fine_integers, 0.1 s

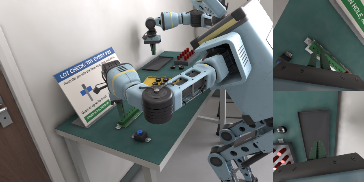R 668 -235 92, 1 1 -100, 99 17 1, 3. L 452 449 52, -1 0 -100, 50 -87 -1, 12. Base. Camera -161 1093 575, 56 -71 -44, -82 -55 -16
66805,-23506,9161,-20237,-23988,-207,300,45163,44881,5194,-30303,-8123,81,1238,0,0,0

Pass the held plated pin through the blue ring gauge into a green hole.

64725,-21589,9956,-22965,-20194,-741,0,45126,44259,8494,-30388,-8146,80,1238,7,6,0
